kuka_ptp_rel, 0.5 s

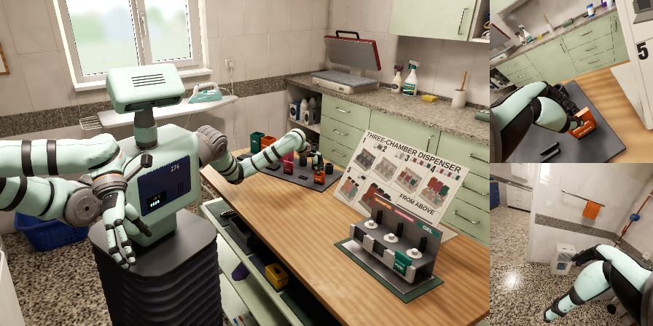R joints 11 126 36 144 -119 99 -78, 349 -261 339, 43 20 -88, 59 -80 11, 81, tips 13 -10 103, 18 89 104, 3 90 105. L joints -13 36 59 109 57 -105 87, 223 701 71, 35 0 -94, 0 -100 0, 3, tips 13 -30 105, 17 -46 105, 4 -46 106. Torso joints 272. Base. Camera 853 -536 760, -59 69 -43, 77 64 -3

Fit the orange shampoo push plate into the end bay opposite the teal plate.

L: PTP_REL {A1 4.35, A2 3.32, A3 -3.40, A4 7.69, A5 7.09, A6 -13.15, A7 11.40}
L: GRIP(0.0)
L: SET_thumb({thumb_x 0.3, thumb_y -3.8, thumb_z -1.6})
L: SET_middle({middle_x 0.1, middle_y 0.3, middle_z -1.0})
